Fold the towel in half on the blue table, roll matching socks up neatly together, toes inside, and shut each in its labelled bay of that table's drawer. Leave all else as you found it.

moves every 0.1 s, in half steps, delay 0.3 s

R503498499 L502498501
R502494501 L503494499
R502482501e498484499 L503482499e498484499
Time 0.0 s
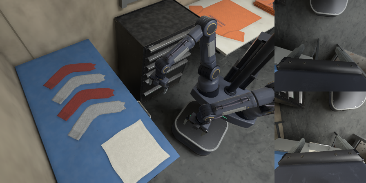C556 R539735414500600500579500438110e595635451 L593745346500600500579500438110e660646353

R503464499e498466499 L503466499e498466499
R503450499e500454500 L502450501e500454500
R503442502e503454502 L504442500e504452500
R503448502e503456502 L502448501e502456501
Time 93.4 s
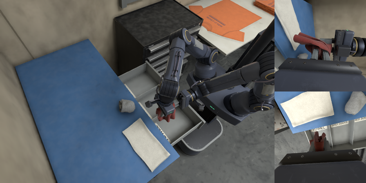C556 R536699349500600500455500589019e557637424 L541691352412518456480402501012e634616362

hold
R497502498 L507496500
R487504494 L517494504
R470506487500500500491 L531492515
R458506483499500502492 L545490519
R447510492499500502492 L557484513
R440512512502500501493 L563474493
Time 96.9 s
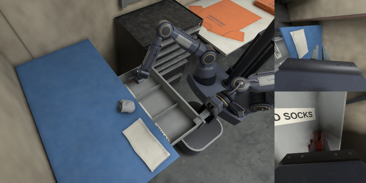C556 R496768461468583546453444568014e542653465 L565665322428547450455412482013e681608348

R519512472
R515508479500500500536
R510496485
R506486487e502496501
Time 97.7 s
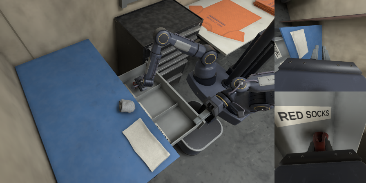C556 R502775450467582547453443568032e539658457 L566665322428547450455412482013e681608348

hold
hold
hold
hold
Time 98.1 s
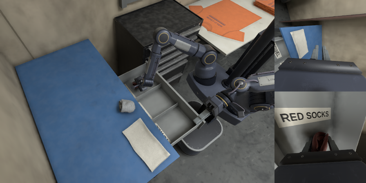C556 R502774449467582547453443568050e539658457 L566665322428547450455412482013e681608348

L504498501
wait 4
R501488491498500499504 L504508488506496495540
R502476480495500497500 L501520474513490485540
R501456467487500491500 L498544457525484468540
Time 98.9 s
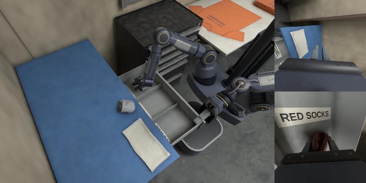C556 R502774450467582547453443568050e539658457 L566665322428547450455412482013e681608348

R499440463480500486509 L492566453536482455540
R498422472469504481500 L478588468544488448534e392514476
R498408482460512477510 L462606488549496447500e369532460
R497402483459536481500 L451612500547502450500
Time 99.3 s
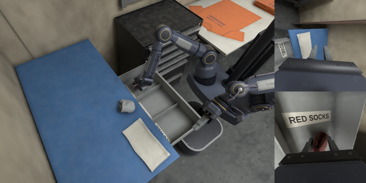C556 R502766444472587540450451572059e542652460 L565674314444568453442427464037e671608348

R497408473464562489509 L442610503542504454500
R500424461475586497500 L435600496535504461500
R503432453482604502509 L433592485528502466500
R505436447487616505500e507482476 L434582476524500473500
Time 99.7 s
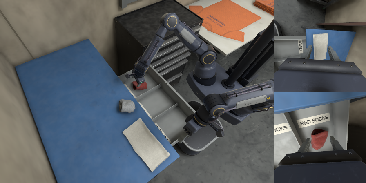C556 R501750440488597521460476588076e549643471 L556693313471593475424462447056e651613341

R505438447487614505510 L441566473519498479500
R503436446487616505500 L457548477512496486500
R503438446487616505504 L471530485507496493500
R502442445489616505500 L487510491502498497500
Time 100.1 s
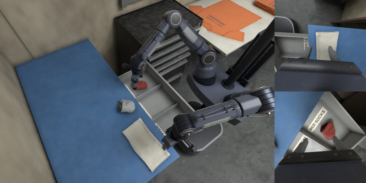C556 R501735429499599512540490591097e553637468 L541713309496600497418495443056e618639332

R497448442489614505503
R489462436492614504500 L501498498499500502500
R480476430495618504500
R475492424499616502500
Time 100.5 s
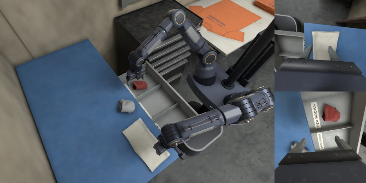C556 R501724419501600504590497543105e555633464 L537717307501600500419501442056e611649331

R471500419499616502505
R470504418499614502500
R470502421500614500500e476544422
R471502423500610500500
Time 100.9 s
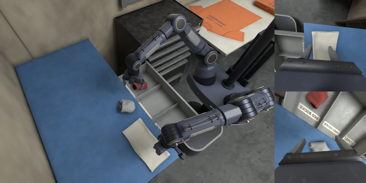C556 R496720404500600500593500462109e554633453 L537717307500600500419500442056e611649332

R472504429499604502500
R478502441499584502500
R487500462500554500500
R495498482500528500500
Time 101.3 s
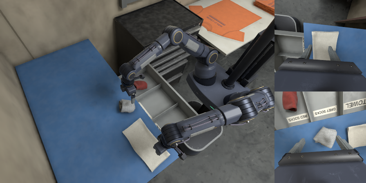C556 R489721386500600500529500404109e549643433 L537717307500600500419500442056e611649332

R499500494
hold
hold
R502512501499504502500
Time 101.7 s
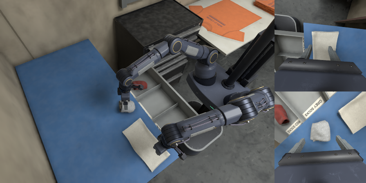C556 R487722381501600500503500400109e549647427 L537717307500600500419500442056e611649332

R502528501499508502500
R502552501500510500500
R502564501500510500500
R503568502500508500500
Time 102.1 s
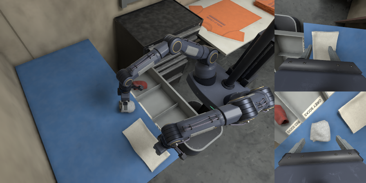C556 R487723381500600500501500400109e549647427 L537717307500600500419500442056e611649332

R502558504
R503544502
R503528500500500500460
R501512498500500500460
